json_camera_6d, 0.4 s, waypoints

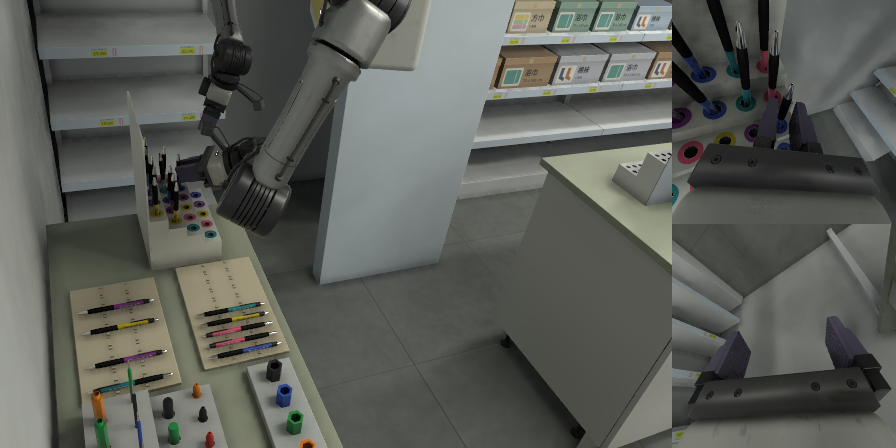R -317 -268 1529, -42 73 54, -1 59 -80, 94. L -337 -119 1350, -97 15 17, 5 -59 80, 18. Base. Camera 871, 12 -80 -59
{"right": {"position": [-0.317, -0.268, 1.529], "rotation": [0.906, 0.346, 0.245, -0.010, 0.595, -0.804], "gripper": 0.094}, "left": {"position": [-0.337, -0.119, 1.350], "rotation": [-0.222, -0.792, -0.569, 0.049, -0.592, 0.805], "gripper": 0.018}, "base": [0.000, 0.000, 0.000]}

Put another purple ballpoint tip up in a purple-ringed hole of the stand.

{"right": {"position": [-0.317, -0.268, 1.529], "rotation": [0.906, 0.346, 0.245, -0.010, 0.595, -0.804], "gripper": 0.094}, "left": {"position": [-0.330, -0.118, 1.350], "rotation": [-0.222, -0.792, -0.569, 0.049, -0.592, 0.805], "gripper": 0.017}, "base": [0.000, 0.000, 0.000]}
